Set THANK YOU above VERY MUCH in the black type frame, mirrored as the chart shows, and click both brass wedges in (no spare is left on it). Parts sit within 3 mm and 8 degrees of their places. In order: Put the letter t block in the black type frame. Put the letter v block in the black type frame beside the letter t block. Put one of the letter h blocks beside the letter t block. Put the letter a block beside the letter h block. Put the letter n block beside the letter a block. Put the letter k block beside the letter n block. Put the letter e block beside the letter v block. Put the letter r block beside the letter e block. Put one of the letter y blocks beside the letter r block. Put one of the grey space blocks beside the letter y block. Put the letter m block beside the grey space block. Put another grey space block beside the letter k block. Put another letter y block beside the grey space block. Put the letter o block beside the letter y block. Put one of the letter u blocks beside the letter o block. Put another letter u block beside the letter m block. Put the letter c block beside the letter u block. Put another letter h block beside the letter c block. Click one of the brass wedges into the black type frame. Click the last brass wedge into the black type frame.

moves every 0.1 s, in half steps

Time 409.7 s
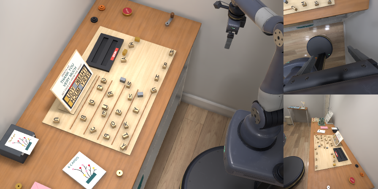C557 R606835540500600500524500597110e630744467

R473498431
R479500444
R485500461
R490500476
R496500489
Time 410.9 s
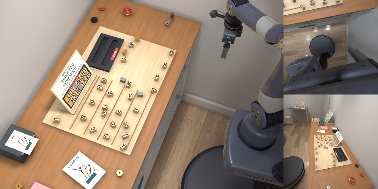C557 R601834530500600500524500597110e631742459

B519468490
B524460487
B528454485
B531448483
B532445482
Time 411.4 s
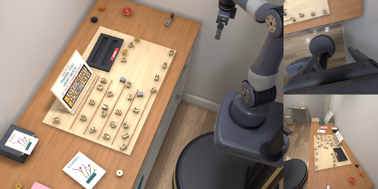C557 R598834558500600500529500596110e624742485

B532446482
B531449483
B528453484
B524459486
B519469490
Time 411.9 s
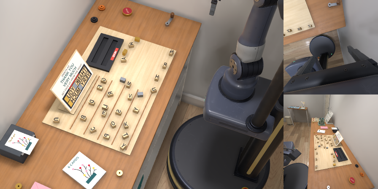C557 R597835592500600499535500594110e618742516

B514479493
B507489496
hold
hold
hold
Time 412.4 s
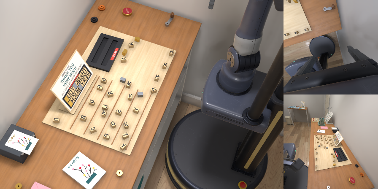C557 R597835598500600500536500593110e617742523

hold
R499500498500500500460
R492504490500500500460
R484508476500500500460
R468514454500502500460
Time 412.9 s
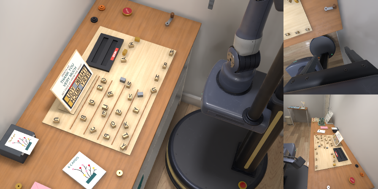C557 R595836596500600500537500593087e617742522

R455522433500504500460
R440530412500508500460
R432534400500512500467
R427536393499516503500
R427536391499518503500
